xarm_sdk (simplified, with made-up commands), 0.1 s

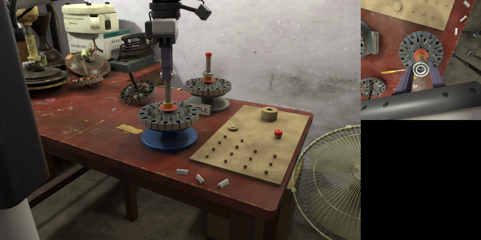R 643 -89 178, 0 0 -100, -97 -25 0, 34. Base. Camera 9 -319 354, 87 28 -41, 30 -95 -1
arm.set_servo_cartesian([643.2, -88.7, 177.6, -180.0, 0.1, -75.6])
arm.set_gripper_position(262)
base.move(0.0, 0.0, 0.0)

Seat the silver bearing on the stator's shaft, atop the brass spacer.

arm.set_servo_cartesian([643.2, -88.7, 172.6, -180.0, 0.1, -75.6])
arm.set_gripper_position(225)
